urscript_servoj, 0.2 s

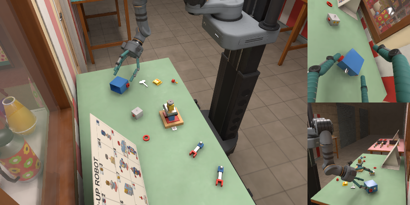R joints 10 34 86 99 76 71 -115, 619 -68 92, 63 59 -50, 37 34 86, 117. Torso joints 912. Base. Camera 698 963 881, -18 -69 -71, -96 28 -3
servoj([0.1830, 0.5943, 1.4945, 1.7333, 1.3273, 1.2342, -2.0126])
rq_move(23)
set_torso([0.912])
set_base([0.000, 0.000, 0.0000])

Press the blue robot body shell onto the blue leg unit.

servoj([0.1511, 0.5863, 1.5264, 1.6975, 1.3748, 1.2384, -2.0177])
